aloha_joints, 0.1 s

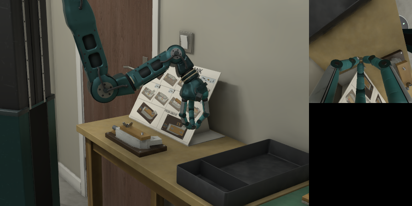R joints -34 8 110 -26 -86 -143, 425 177 122, 1 0 -100, -99 15 -1, 9, tips 0 -12 152, 14 8 153, -10 6 152. Torso joints 811. Base. Camera 699 -1247 607, -27 92 -27, 96 28 1
[-0.600, 0.138, 1.914, -0.457, -1.498, -2.491, 0.06, 0.000, -0.012, 0.152, 0.014, 0.008, 0.153, -0.010, 0.006, 0.152, 0.811, 0.000, 0.000, 0.000]

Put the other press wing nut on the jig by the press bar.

[-0.705, 0.022, 2.065, -0.504, -1.579, -2.432, 0.00, 0.000, -0.007, 0.150, 0.004, 0.003, 0.148, -0.005, 0.003, 0.150, 0.811, 0.000, 0.000, 0.000]
